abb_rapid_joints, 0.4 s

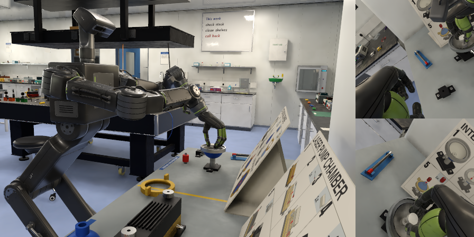R joints 80 11 -82 81 -132 78 -113, 573 35 102, -3 2 -100, 100 9 -3, 18, tips 15 29 125, 21 62 126, 4 62 125, -12 56 122, -28 58 109. L joints 64 62 -51 130 59 -91 57, 439 238 182, 0 0 -100, -100 1 0, 11, tips 18 -28 106, 18 -65 108, 6 -43 74, -10 -40 66, -21 -39 60. Torso joints 378. Base. Camera 735 -1071 379, -27 95 -16, 96 28 2
T_ROB_R: MoveAbsJ [79.6,11.0,-81.7,81.1,-132.5,78.0,-113.4], vmax, fine, tool0;
T_ROB_R: g_MoveTo 18.0;
T_ROB_R: Set_thumb [15.1,28.9,124.5];
T_ROB_R: Set_index [20.9,62.1,125.7];
T_ROB_R: Set_middle [4.1,61.8,125.0];
T_ROB_R: Set_ring [-12.4,56.1,121.9];
T_ROB_R: Set_little [-28.1,58.3,109.5];
T_ROB_L: MoveAbsJ [64.5,61.6,-50.6,129.7,58.5,-91.3,57.5], vmax, fine, tool0;
T_ROB_L: g_MoveTo 10.6;
T_ROB_L: Set_thumb [18.1,-28.4,105.9];
T_ROB_L: Set_index [17.8,-64.8,107.6];
T_ROB_L: Set_middle [6.3,-43.3,74.2];
T_ROB_L: Set_ring [-9.8,-40.3,65.9];
T_ROB_L: Set_little [-21.4,-39.2,59.7];
Set_torso [377.6];
Set_base [0.0,0.0,0.0];

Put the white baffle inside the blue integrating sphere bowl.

T_ROB_R: MoveAbsJ [79.3,11.0,-81.9,81.0,-132.8,77.6,-113.3], vmax, fine, tool0;
T_ROB_R: g_MoveTo 17.0;
T_ROB_R: Set_thumb [15.2,28.8,124.5];
T_ROB_R: Set_middle [4.0,62.0,125.2];
T_ROB_R: Set_little [-28.0,58.2,109.5];
T_ROB_L: Set_thumb [17.9,-27.8,105.9];
T_ROB_L: Set_index [17.3,-65.0,107.3];
T_ROB_L: Set_middle [6.3,-43.5,73.9];
T_ROB_L: Set_ring [-9.9,-39.9,65.4];
T_ROB_L: Set_little [-21.2,-39.2,59.7];
Set_base [-0.1,-0.2,0.0];
